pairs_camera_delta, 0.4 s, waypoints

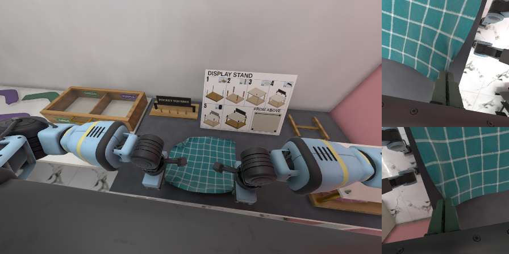R 159 228 487, 0 64 76, 14 -76 64, 2. L -108 199 512, 1 65 76, -13 75 -64, 2. Base. Head 8 50. Camera 1388, 0 -64 -77

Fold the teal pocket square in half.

R: position x=-2 y=-59 z=-69 rotation rx=-0.2 ry=-0.1 rz=+0.1 grip=+3 | L: position x=-2 y=-57 z=-72 rotation rx=+0.0 ry=-0.2 rz=+0.3 grip=+3 | base forward=+0 left=+0 turn_left=+0.0 | head pan=-0.5 tilt=-1.0
